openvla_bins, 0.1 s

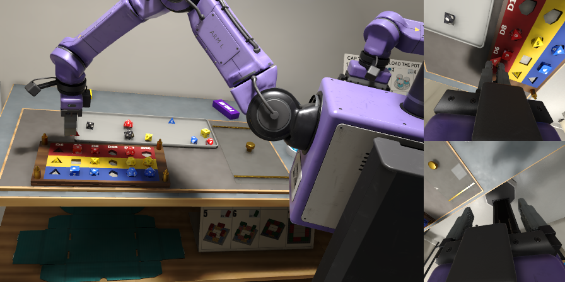R 364 -78 1073, -19 84 50, 97 24 -3, 94. L -369 -33 1082, -22 76 61, 29 65 -71, 13. Base. Camera 1519, 19 -84 -50

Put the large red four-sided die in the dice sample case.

128 128 128 128 128 128 255 122 134 127 126 132 130 33 128 128 128
